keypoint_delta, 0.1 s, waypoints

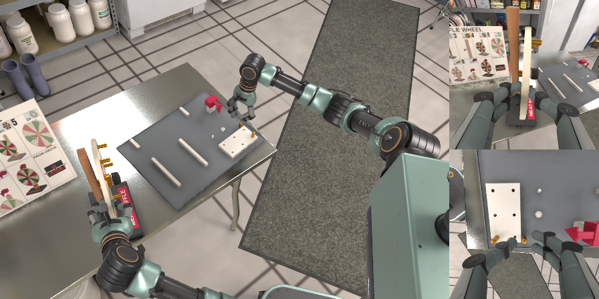R 135 1033 888, -7 100 -4, -73 -2 68, 22, tips 0 -20 145, 12 20 147, -12 19 147. L -228 854 417, -32 49 81, 93 0 37, 7, tips 0 13 145, 12 -10 147, -12 -11 146. Base. Camera 1127, 6 81 58, 100 -8 0

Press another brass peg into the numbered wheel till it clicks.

R511525512501500508507500501t500501500i500500500m500500499 L500500500493500497506500502t500487494i500510496m500509496 B500500500
